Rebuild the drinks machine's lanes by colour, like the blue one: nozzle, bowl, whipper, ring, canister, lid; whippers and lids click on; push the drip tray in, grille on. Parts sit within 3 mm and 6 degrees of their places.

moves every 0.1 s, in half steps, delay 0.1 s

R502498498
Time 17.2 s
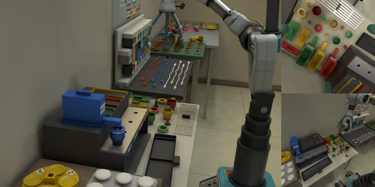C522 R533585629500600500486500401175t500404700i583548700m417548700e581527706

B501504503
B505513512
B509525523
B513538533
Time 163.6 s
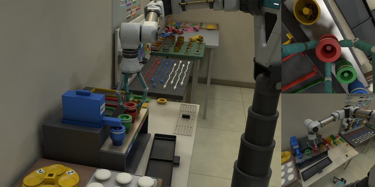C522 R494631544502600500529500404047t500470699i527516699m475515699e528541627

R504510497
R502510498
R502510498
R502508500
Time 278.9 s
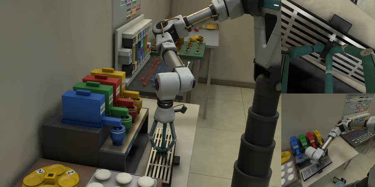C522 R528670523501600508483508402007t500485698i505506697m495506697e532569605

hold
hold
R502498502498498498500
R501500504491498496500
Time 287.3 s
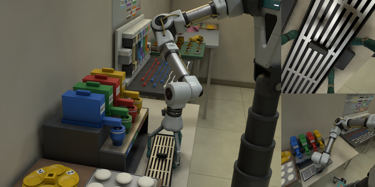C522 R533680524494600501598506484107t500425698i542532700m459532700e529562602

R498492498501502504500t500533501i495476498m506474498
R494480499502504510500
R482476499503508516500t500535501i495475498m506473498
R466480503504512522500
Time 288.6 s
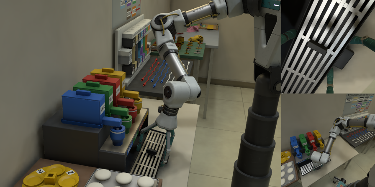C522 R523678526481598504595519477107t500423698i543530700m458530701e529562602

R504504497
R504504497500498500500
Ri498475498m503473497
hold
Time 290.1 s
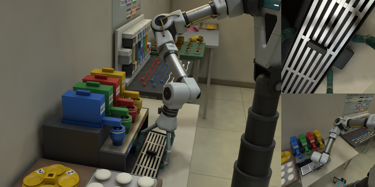C522 R523679525481598504596519477137t500413698i559537700m443536700e529562602

Rt500502501i505502500
R502496498t500505501m499499500
R504492497t500505500i500499500
R506474497t500505500
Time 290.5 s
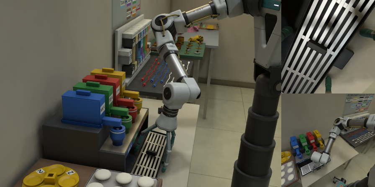C522 R523679525481598504596519477151t500413700i569540700m431540700e529562602

R512454498t500505500
R531440492t500504500
R551440488e491472496
R546456487
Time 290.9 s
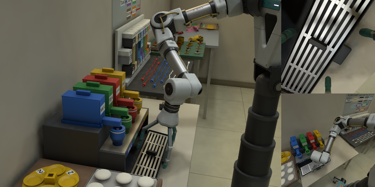C522 R525673525481598504596519477147t500419700i569539700m431540700e528560603

hold
hold
hold
hold
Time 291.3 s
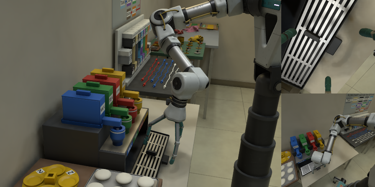C522 R530668524481598504596519477146t500420699i569539700m431540700e527557601

R509500496495526497500t500506500i495498500m505498500
R517500495491550496500t500511500i491495500m509495500
R524502495487570494500t500512500i490494500m510494500
R526502495487576494500t500512500i490494500m510494500
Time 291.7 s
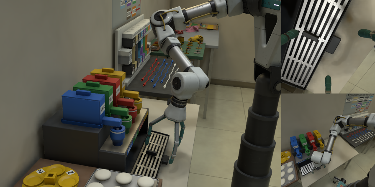C522 R531668523483598504593517466135t500427699i564537700m436537700e528559602

R526504495487578494500t500512500i490494500m510494500
R523506493489578494500t500512500i490494500m510494500
R523508493489578494500t500512500i490494500m510494500e517538515
R521512494491576494500t500512500i490494500m510494500e519540513
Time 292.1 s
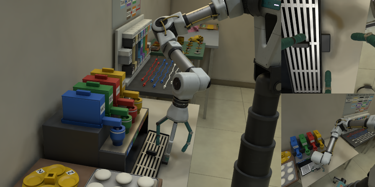C522 R535669522488599503569510429104t500443699i551529700m449529700e531566606

R521522494493568493500t500501500i499500500m501499500e520542510
R519536494495556495500t500509499i489494499m511494499e524544508
R511546496495536497500t500503500i498499500m502499500
R506548497i496497500m504498500
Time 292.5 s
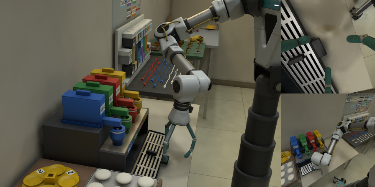C522 R539674521493600502533504406078t500455699i540523699m460523699e535575607

R500536500
R500518500500502500500
Ri499500500
Rm501500500
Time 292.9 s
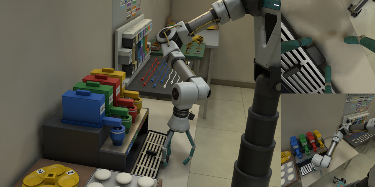C522 R539679521494600501528503404077t500455699i539522699m461523699e537577607

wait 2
R494498501t500506500i495497500m505497500
R484498503t500511500i490494500m509494500
R478498504t500512500i490494500m510494500
R480498504t500503499i495497499m505497499
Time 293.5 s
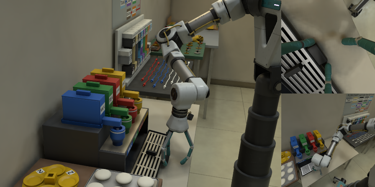C522 R538680522494600501528503404061t500463700i532518700m467519700e537577607

R480498504t500503499i496498499m505497499
R480498504
R476498505t500507499i494497499m506494499
R474498505m505494499
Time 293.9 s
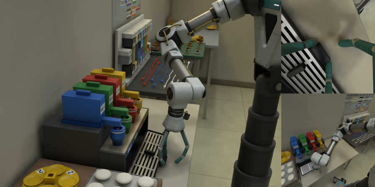C522 R534680523494600501528503404052t500466699i526515698m472518699e536576608

R473496505
R473494505m504492499
R474492505
R476490505
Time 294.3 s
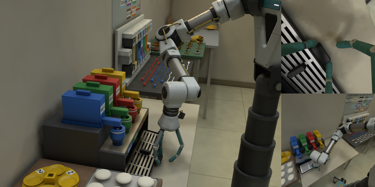C522 R529679524494600501528503404049t500467699i523513698m472518699e536575609

R476488505
R474486505
R476488505
R480490504
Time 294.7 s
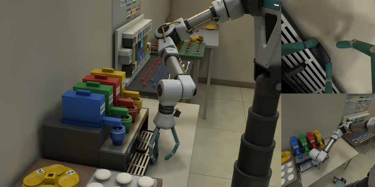C522 R525678525494600501529503404049t500467699i523513698m472518699e535574609

hold
hold
hold
R498500502t500504500m503494499
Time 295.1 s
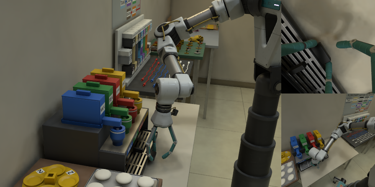C522 R523677525494600501529503404049t500467699i523513698m472518699e534572610

R496500503t500501500m501498500
R494500503t500499500i501500500m499500500
R492500502t500498500i501501500
R490500502t500498500i502501500m498500500
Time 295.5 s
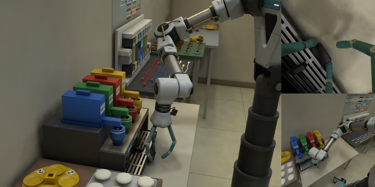C522 R522677526493600501528503404051t500466699i523513698m471520699e534572610

R490498502t500497500i503502500m497500500
R490498502t500494500i507504500m494502500
R488498502t500489500i514508501m487504500e494490501
R486498501t500486500i514508501m484506500
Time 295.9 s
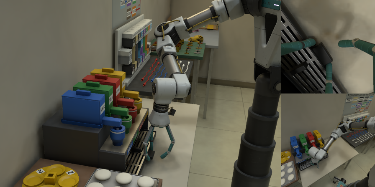C522 R520677526494600501528503404060t500461699i529517698m468521699e534572610

R486498501t500487500i510506501m485505500
R488498502t500491501i505503501m489503500
R490498502
Rt500499500i500499500m499500500
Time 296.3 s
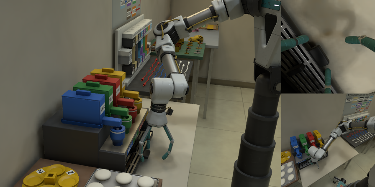C522 R518677527494600501529503404092t500446700i542524700m451527699e533571610

Rt500507499i493496499m508496500
Rt500508499i492495499m510495500
Rt500507500m509496500
R502498500t500500501i506503501m500501501
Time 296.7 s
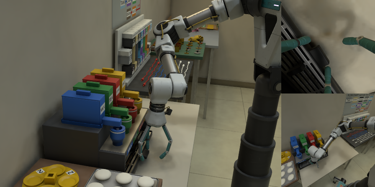C522 R517677527494600501528503404077t500453699i535520699m459523699e533571610

Rm498502500
Rt500498500
hold
R500498498
R498498498
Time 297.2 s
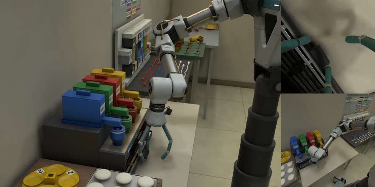C522 R517677527494600501528503404083t500452699i542524700m458524699e533571610

R494498501
R492498502
R491498504
R490498502
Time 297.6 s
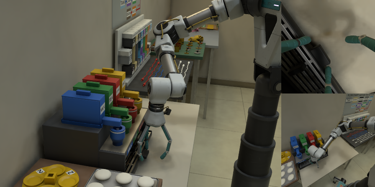C522 R516677527494600501528503404083t500452699i542524700m458524699e533570610

R488498502
R490498502
R490498502
R490498502t500499500
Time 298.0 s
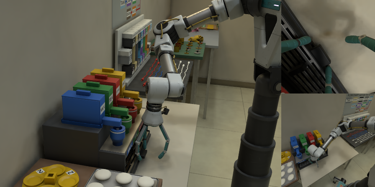C522 R514677528494600501528503404083t500452699i542524700m459525699e533570611

R490498502m499499500
R492498502
R492498502
Rm497499501
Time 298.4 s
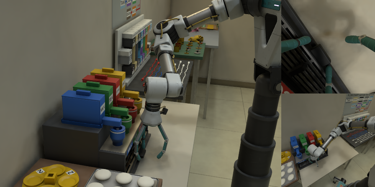C522 R513677528493600501528503404082t500452699i542524700m460525699e533570611

R502498500
Rm495498501
Rm495498500
Rt500498501m495498500
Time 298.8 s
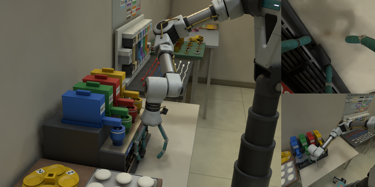C522 R513677528493600501528503404083t500452699i542524700m460525700e533570611

Rm495498500
Rm495498500
R502498500
R506498499t500500499m495498500
R509498502
R509498506t500501500m495498500
R508498511t500501500
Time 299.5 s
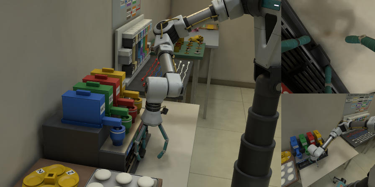C522 R514677528493600501529503404084t500451699i542524700m457524700e533570611

R506498511
R504498509
R503498507m500500499
hold
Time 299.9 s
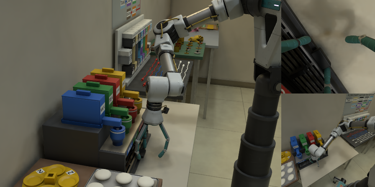C522 R514677530494600501529503404085t500452700i542524700m455523700e533570613

hold
R501498496m502498500
R500498490
R499498486m503498500
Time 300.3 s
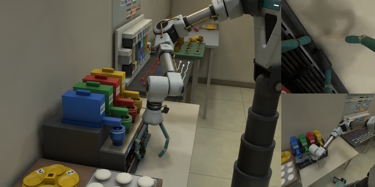C522 R514677530494600501529503404086t500452700i542524700m455525699e533570613

R500498488m503498500
Rm502500500
hold
Rm500501500
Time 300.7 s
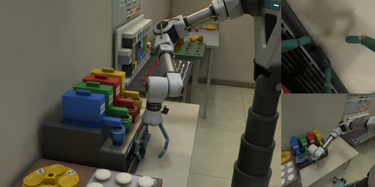C522 R514677529494600501528503404083t500452700i542524700m458523699e533570612

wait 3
R500498498
R498498498
R494498501
R492496502
R490496502
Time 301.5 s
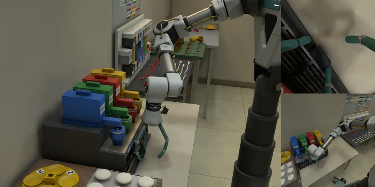C522 R513677529494600501528503404083t500452700i542524700m459524699e533570611

R492498502
hold
R502498500t500499500m497499501
Rm496499501
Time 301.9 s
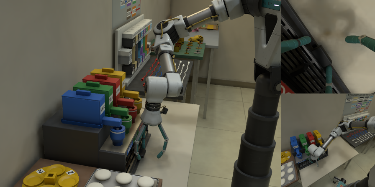C522 R513677529493600501528503404082t500452700i542524700m461525699e533570611

hold
Rt500499500m495499500
hold
Rt500499500
R502498500
R506498499m495498500
R508498500
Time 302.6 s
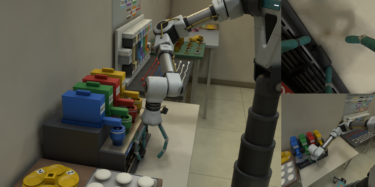C522 R513677529493600501529503404083t500451700i542524700m459525700e533570612

R509498504
R507498507t500501500
R506498509
R503498507m499500500
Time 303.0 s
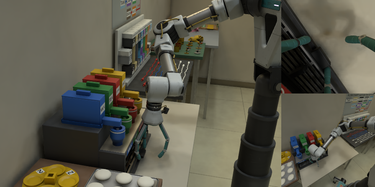C522 R514677529493600501529503404085t500451700i542524700m455524700e533570612

Rm501500500
hold
R502498502
R502498498m502498500
R500498492m503498500
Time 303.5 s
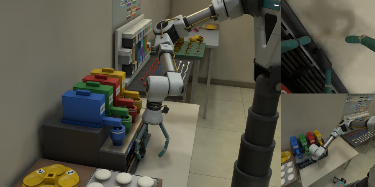C522 R514677530494600501529503404086t500452700i542524700m455525700e534570613

R500498488
Rm503498500
Rm501500500
Rm500501500
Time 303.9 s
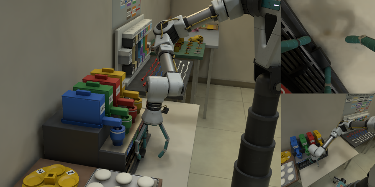C522 R514677529494600501528503404083t500452700i542524700m458523700e533570612

hold
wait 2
R502498500502498502500
R500498500
R496498501
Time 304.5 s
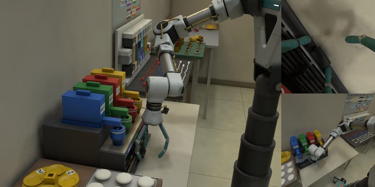C522 R514677529493600502529504404083t500452700i542524700m458524700e533570612

R492498502
R490498502
R492498500
R492498500t500499500
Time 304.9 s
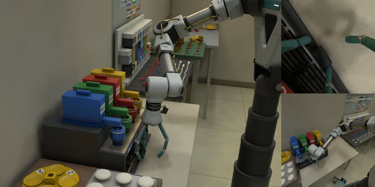C522 R513677530493600502529504404082t500453700i542524700m459525700e533570612

R502498498m498499500
Rm497499500
Rt500498500
Rm496499500
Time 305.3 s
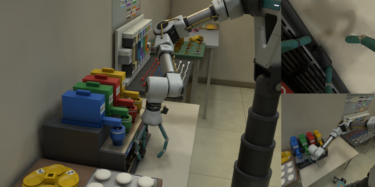C522 R513677529493600502529504404082t500452700i542524700m460525699e533570612

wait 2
R521494494
R543490490500500498500m496499500
R572480484499500496500m498500500
R590464481t500501500m501501500
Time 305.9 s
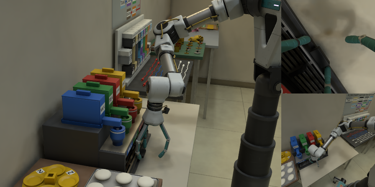C522 R516676529493600502529504404085t500451700i542524700m456523699e534571612

R592438478499500494500m502501500
R582416480499500494500
R560394484499500494500e481458510
R543384490499500494500e478446510
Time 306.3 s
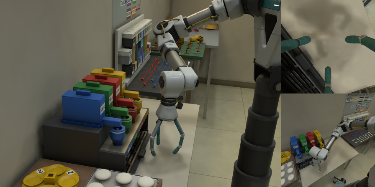C522 R530668525496600501529502404084t500452700i542524700m457524699e533570613

R529380494499500494500
R524384495499500494500
R519402494
R513424495501500496500
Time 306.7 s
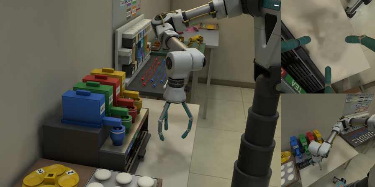C522 R536649524498600500529500404084t500452700i542524700m458524699e530561614

R510454498
hold
hold
hold
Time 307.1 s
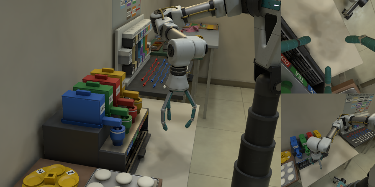C522 R538640524500600500529500404084t500452700i542524700m458524699e528557614

R502498498
hold
hold
hold
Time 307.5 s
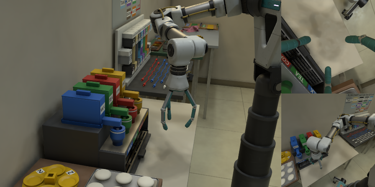C522 R538639524500600500529500404084t500452700i542524700m458524699e528557614

hold
hold
hold
hold
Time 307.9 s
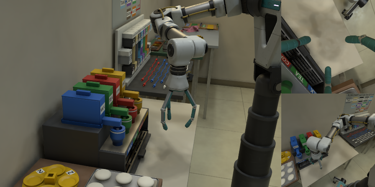C522 R538639524500600500529500404084t500452700i542524700m458524699e528557614

done
